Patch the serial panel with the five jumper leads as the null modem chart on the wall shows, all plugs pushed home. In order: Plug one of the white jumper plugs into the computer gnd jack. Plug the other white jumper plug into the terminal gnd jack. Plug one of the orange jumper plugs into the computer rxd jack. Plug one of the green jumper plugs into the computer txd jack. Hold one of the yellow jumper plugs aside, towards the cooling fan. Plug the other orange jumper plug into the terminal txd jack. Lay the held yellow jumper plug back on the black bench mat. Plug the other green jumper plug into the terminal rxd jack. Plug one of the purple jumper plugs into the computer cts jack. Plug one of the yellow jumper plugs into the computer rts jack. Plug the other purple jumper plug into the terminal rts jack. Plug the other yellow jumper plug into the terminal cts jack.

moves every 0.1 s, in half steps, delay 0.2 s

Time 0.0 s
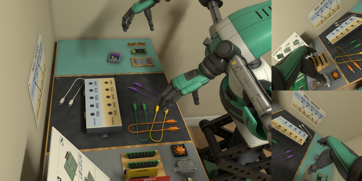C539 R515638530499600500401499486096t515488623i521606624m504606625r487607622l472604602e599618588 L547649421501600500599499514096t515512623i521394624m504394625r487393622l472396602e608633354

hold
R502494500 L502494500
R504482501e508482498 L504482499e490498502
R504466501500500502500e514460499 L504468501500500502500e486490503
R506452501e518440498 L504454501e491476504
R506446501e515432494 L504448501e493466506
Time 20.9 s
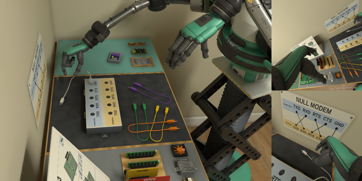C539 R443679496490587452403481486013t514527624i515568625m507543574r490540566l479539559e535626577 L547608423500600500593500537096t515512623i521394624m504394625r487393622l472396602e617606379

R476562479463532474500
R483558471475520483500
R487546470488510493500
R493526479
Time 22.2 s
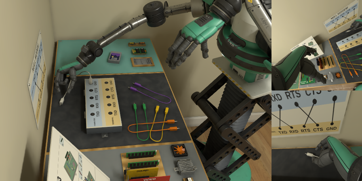C539 R437695487492573432401500511013t514527624i515568625m507543574r490540566l479539559e533637559 L547608423501600500593500537096t515512623i521394624m504394625r487393622l472396602e617606379

R497522488
R499516496
R500510500
hold
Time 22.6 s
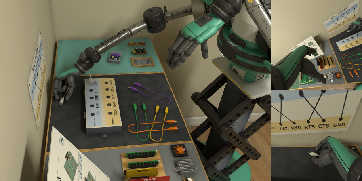C539 R436700483493574433401500510013t514527624i515568625m507543574r490540566l479539559e534640552 L547608423501600500593500537096t515512623i521394624m504394625r487393622l472396602e617606379

hold
hold
Rt500504500i500495500
hold
Ri500495500
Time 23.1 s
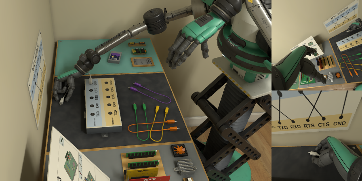C539 R436701483493573432401500510013t515527624i515567625m507543574r490540566l479539559e534640552 L547608423500600500593500537096t515512623i521394624m504394625r487393622l472396602e617606379

Rt499504500i500494500
hold
Rt500503500i501494500
Rt500504500i501494500
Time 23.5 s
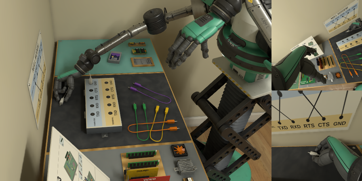C539 R436701483493573433401500510005t516532624i515561626m507543574r490540566l479539559e534640552 L547608423500600500593500537096t515512623i521394624m504394625r487393622l472396602e617606379

Ri501494500
Rt499500500i500497500
Rt500511496i502487495m500500499r500500499l500500499
Rt501523491i504476489m500500497r500500497l501500497
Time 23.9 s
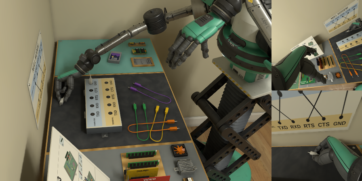C539 R436701483493573433401500510002t516533625i516557627m507543574r490540566l479539559e534640552 L547608423500600500593500537096t515512623i521394624m504394625r487393622l472396602e617606379

Rt503532485i506470483
R500488502m500500497r500500497
R502468501t502529488i504473486m500500497r500500497l501501497e492474527
R514444507505494505500t502520492i503480491m500500497e490454554
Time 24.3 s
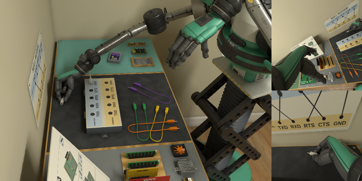C539 R436701483493574433401500510000t516535624i517555625m507543571r490540563l479539557e534640553 L547608423501600500593500537096t515512623i521394624m504394625r487393622l472396602e617606379

R532428515517486512500t502514496i502486495m500500497r500500497e494446578
R546426522530476522500t503518494i502482493m500500497r500501497l500500498e502448586
R553438522538466530500t504521492i503479490m500500497l500500498e508454576
R554452520545460532500t504524490i505476488m500500497r500501497l500500498
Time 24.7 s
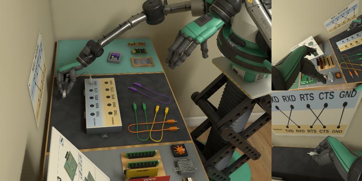C539 R441688486492580441400491502000t515534624i516556626m507543568r490540560l479540554e533631566 L547608423501600500593500537096t515512623i521394624m504394625r487393622l472396602e617606379

R556458519547458534500t504527488i506473486m500500497l500501498
R556462519549458533500t504530487i506471485r500501498
R557464521549460533500t504531486i506470484m500501498
R557464521547460534500r500502499l500501499
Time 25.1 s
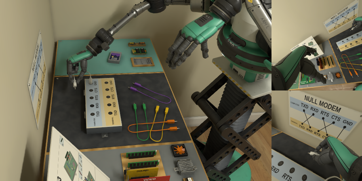C539 R452680491484593466409473469000t515535624i516555625m507544564r490541557l479541551e535623578 L547608423501600500593499537096t515512623i521394624m504394625r487393622l472396602e617606379

R559466523547460534500m500501499
R559468523547458534500
R559472523549458533500e521468538
R559474525549460533500e523470538
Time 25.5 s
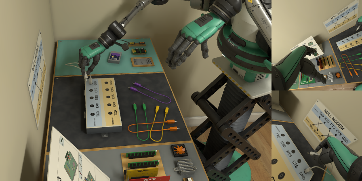C539 R463673497467594491430469436000t515535624i516555625m507545563r490543556l478542550e539617588 L547608423501600500593499537096t515512623i521394624m504394625r487393622l472396602e617606379

R561476524549460533500e525476537
R564486526547460534500e527486535
R564498528547460534500
R556526526545462532500
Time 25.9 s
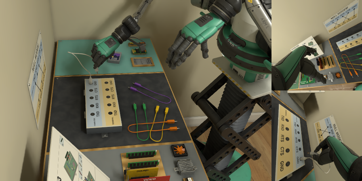C539 R474668503445583509457481411000t515535624i516555626m507545563r490543556l478542550e544613595 L547608423501600500593499537096t515512623i521394624m504394625r487393622l472396602e617606379

R542558519539466528500t506531486
R525576508529476518500t505528488i505472486
R511570504514488509500t504520492i503480491m500500499r499501499
R502548501t503514495i502486494
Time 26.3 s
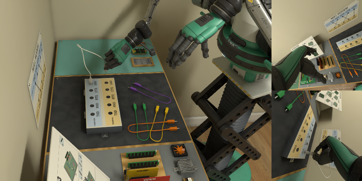C539 R482677507427567515481501402000t516535624i516555626m507545563r490543556l478542550e547615599 L547608423500600500593500537096t515512623i521394624m504394625r487393622l472396602e617606379

R502524500i501485494
hold
hold
hold
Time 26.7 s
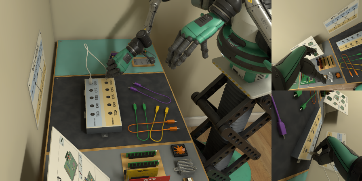C539 R483684507426565515483503402001t517535624i516556626m507545562r490543555l478542550e546618597 L547608423501600500593500537096t515512623i521394624m504394625r487393622l472396602e617606379

hold
hold
R498498500
hold
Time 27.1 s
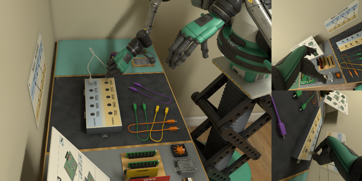C539 R483684507426565515482503402001t517535624i516556626m507545562r490543555l478542550e546618597 L547608423501600500593500537096t515512623i521394624m504394625r487393622l472396602e617606379

hold
hold
hold
hold
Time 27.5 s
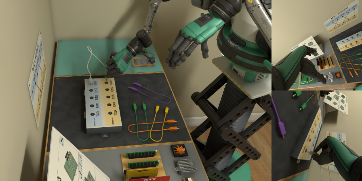C539 R482684507426565515482503402001t517535624i516556626m507545562r490543555l478542550e546618597 L547608423501600500593500537096t515512623i521394624m504394625r487393622l472396602e617606379

hold
R503502497500502502500
R505506495
R503508495499502502500t500514496m500500501
R500508498
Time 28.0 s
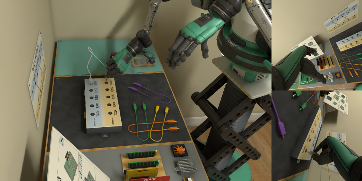C539 R483684507426565516482503402001t517535624i516556626m507545562r490543555l478542550e546618597 L547608423501600500593500537096t515512623i521394624m504394625r487393622l472396602e617606379

R500508498
R502508500
R502508500
R500508500
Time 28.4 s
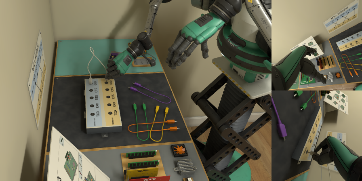C539 R483686506425564516481502402001t517535624i516556626m507545563r490543555l478542550e545619596 L547608423501600500593500537096t515512623i521394624m504394625r487393622l472396602e617606379

hold
hold
hold
hold
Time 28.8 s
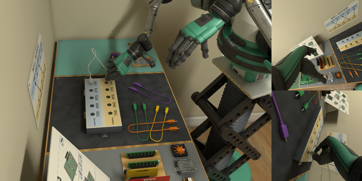C539 R483687506425564516481502402001t516535624i516556626m507545563r490543555l478542550e545620596 L547608423500600500593500537096t515512623i521394624m504394625r487393622l472396602e617606379

R499506504t502520493i504479491r500500501
R498512509t503525490i505474488
R498520511t503529487i506470485
R498524509t504532484i507466481e497502497
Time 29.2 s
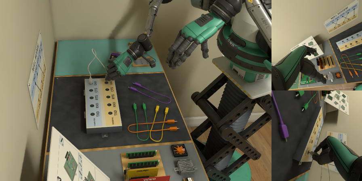C539 R483687506425564515481502402000t516535624i516556626m507545563r490543556l478542550e546620596 L547608423500600500593500537096t515512623i521394624m504394625r487393622l472396602e617606379

R498528509t504535481i508463477
R498532511t506538479i510459473
R498530511
R498520511t508535480
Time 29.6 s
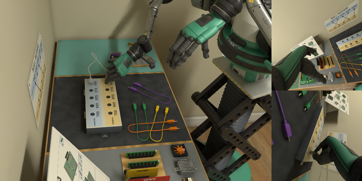C539 R483690507424564515482501402000t514537623i516557626m507545563r490543556l478542550e545621596 L548608423500600500593500537096t515512623i521394624m504394625r487393622l472396602e617606379

R499520513t507536479i510458473
hold
Rt507534481
hold
